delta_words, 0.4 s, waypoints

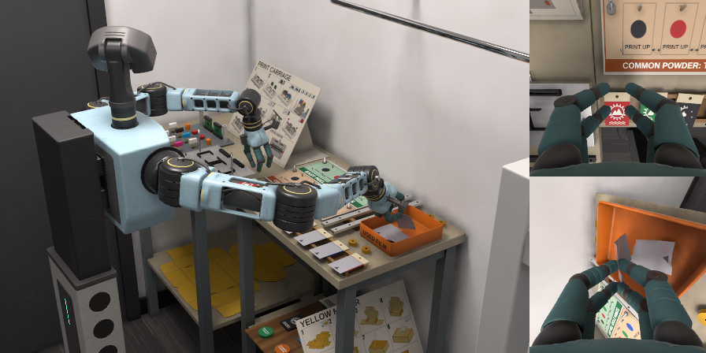R 344 941 1694, 49 71 51, -50 71 -51, 0, tips 17 -6 131, 19 7 133, -19 4 132, -19 -5 132. L -30 950 2037, 15 98 9, 50 0 -87, 19, tips 19 18 131, 19 -18 131, -19 -18 131, -19 18 132. Base. Camera 1018, -1 44 90, 100 2 0

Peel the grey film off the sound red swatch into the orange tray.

R right 2 down 6 away 2 tipaway 0 open 1t501531478i500457462m500458461r500541464 L right 0 tipaway 0 close 1t500500500i500500500m500500500r500499500 B500500500
